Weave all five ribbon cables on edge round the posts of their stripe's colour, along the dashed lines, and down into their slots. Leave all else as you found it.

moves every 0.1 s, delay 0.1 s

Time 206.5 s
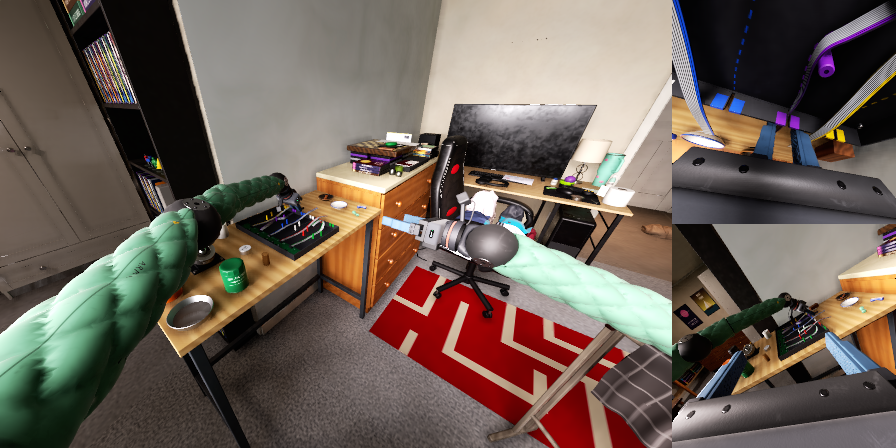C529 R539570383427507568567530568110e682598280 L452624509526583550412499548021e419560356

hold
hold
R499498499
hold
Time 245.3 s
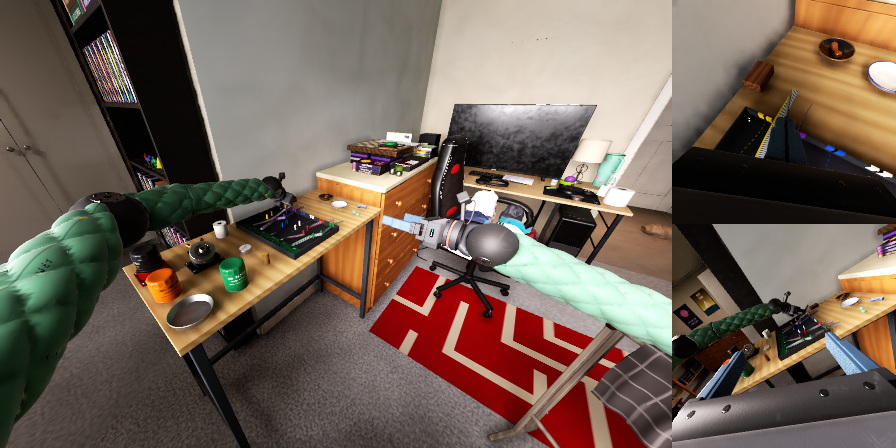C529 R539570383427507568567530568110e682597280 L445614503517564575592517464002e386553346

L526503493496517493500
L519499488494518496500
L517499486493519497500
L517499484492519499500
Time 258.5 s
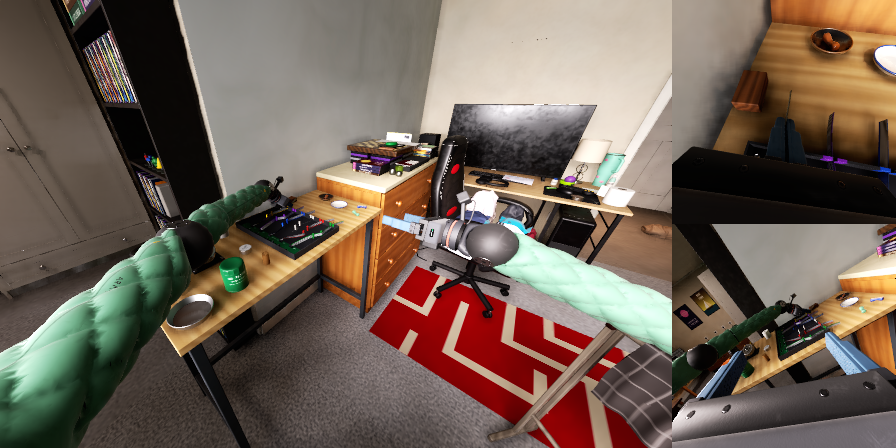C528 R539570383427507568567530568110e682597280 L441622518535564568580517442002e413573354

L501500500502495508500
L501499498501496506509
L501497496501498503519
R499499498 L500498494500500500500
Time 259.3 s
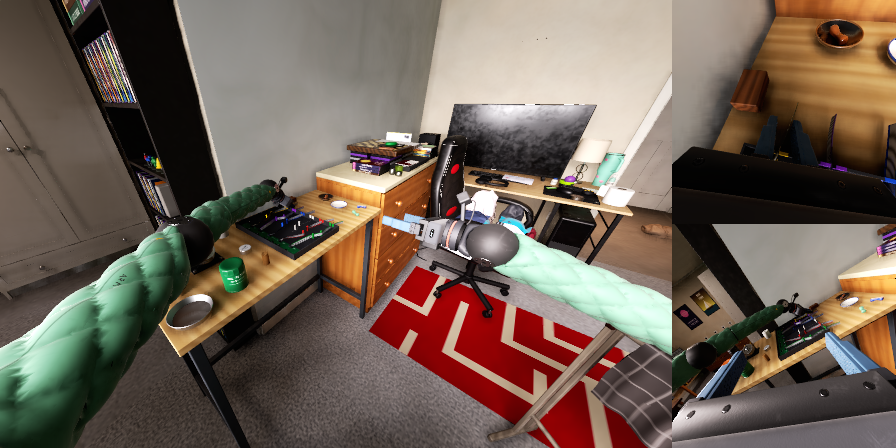C529 R539570382427507568567530568110e682597280 L441623518527567569581523446020e413571354

R499498499
L499499493
L498494490
L495489485
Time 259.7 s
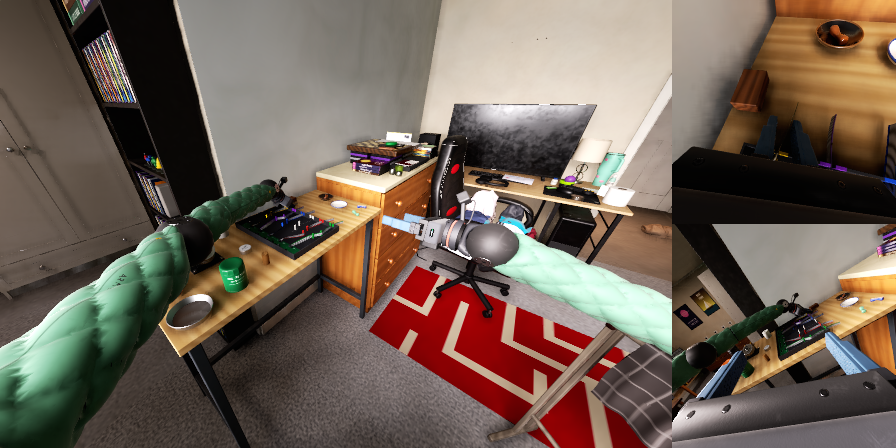C529 R539570383427507568567530568110e682597280 L441623518527567569581523446020e413571354

L491482479
L489478476
L490477473499501499500
L492476471498502498540
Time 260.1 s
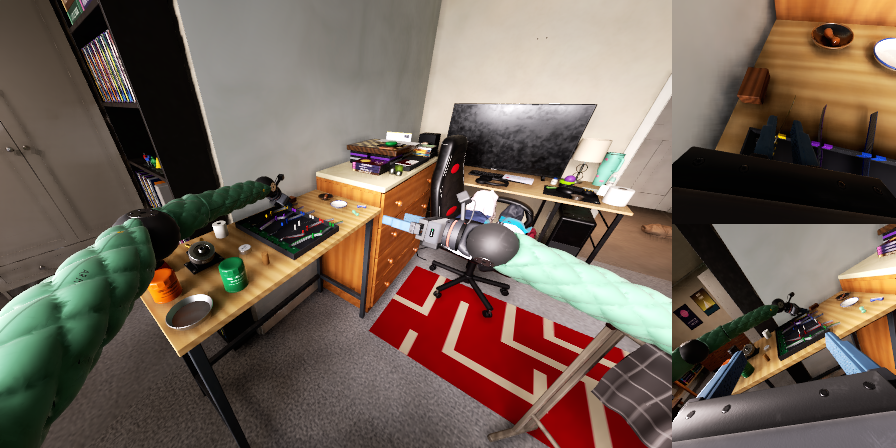C529 R539570382427507568567530568110e682597279 L439617511527567569581523446021e397564350

L492471465497503497540
L492466458497504497540e460479481
L490463454496504497540
L490463454496504497540
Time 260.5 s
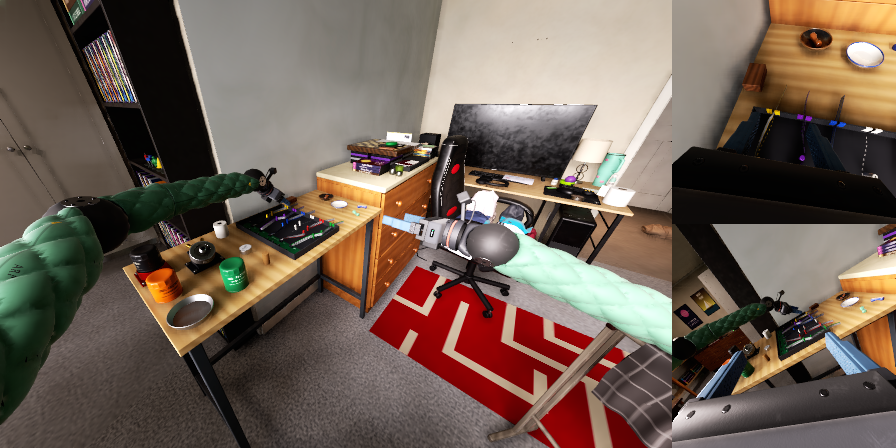C529 R539570383427507568567530568110e682597279 L436606497531569566580518443075e378554342

L491464454495504497524
R499499499 L491464454495504496500
L491463454496504496500
L490463454496504497500
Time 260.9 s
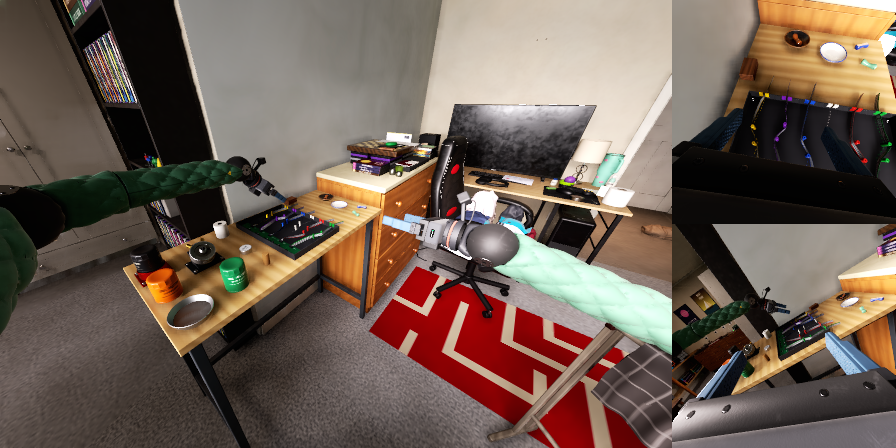C528 R540570383427507568567530568110e682597280 L433592479538571560578511438110e361545331

L490463454495504497500e475487477
L490464453495503497500e476486476
L490465455496503497500
L491467458496504497500
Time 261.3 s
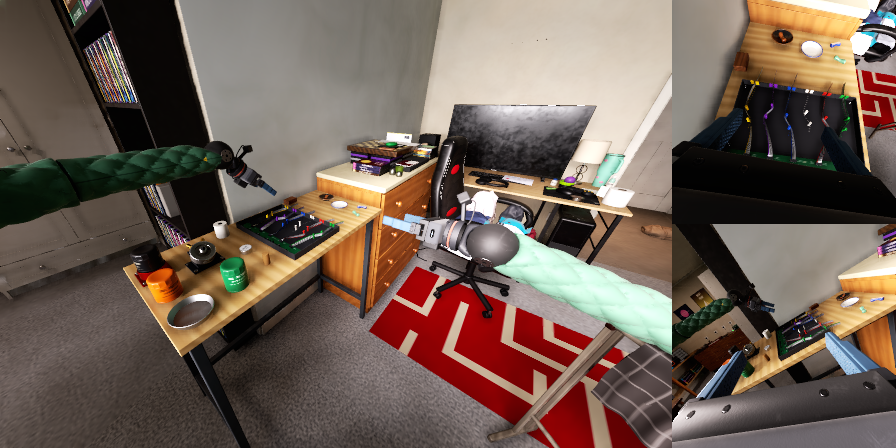C528 R540570383427507568567530568110e683597280 L429578460543572554575505434110e348537319

L493475468496503497500
L495482477497502498500
L497490487
hold
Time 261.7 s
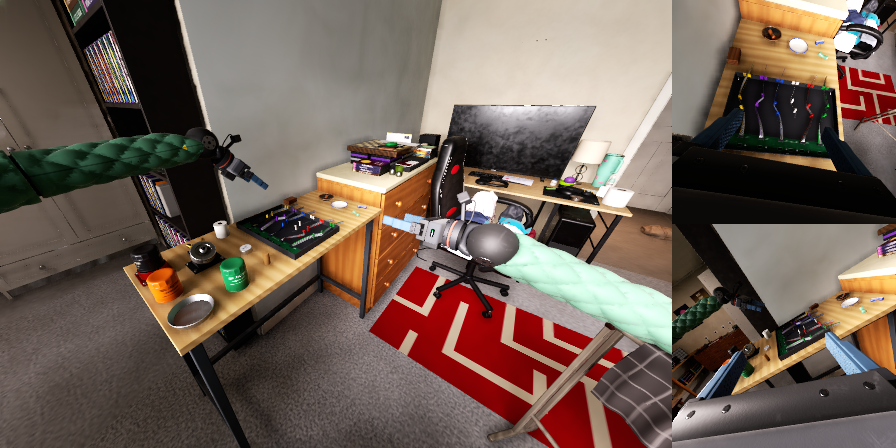C528 R540570383427507568567530568110e683597280 L427569449547573550573500432110e340534311

hold
L499498498
hold
hold
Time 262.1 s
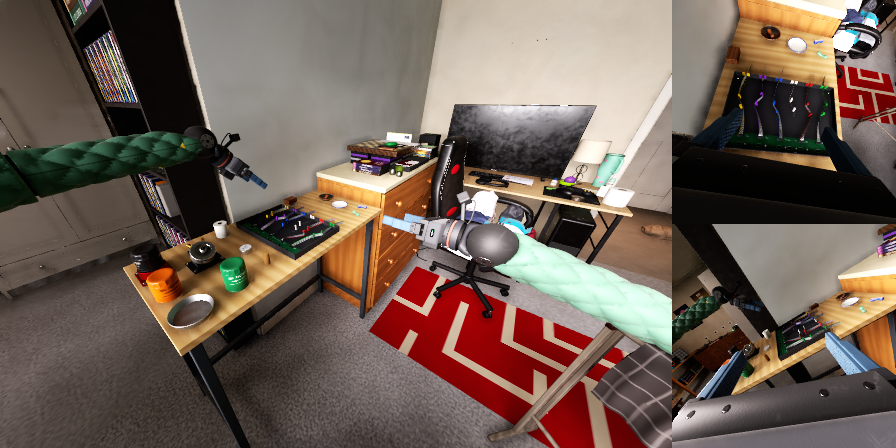C528 R540570383427507568567530568110e683597280 L427568449547573549573499432110e340534310

hold
hold
hold
hold
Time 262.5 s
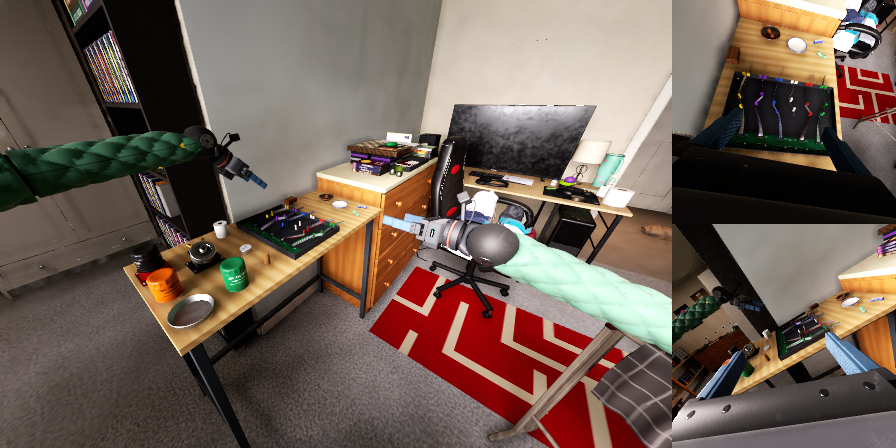C528 R540570383427507568567530568110e683597280 L427568449547573549573499432110e340534310

hold
hold
hold
hold
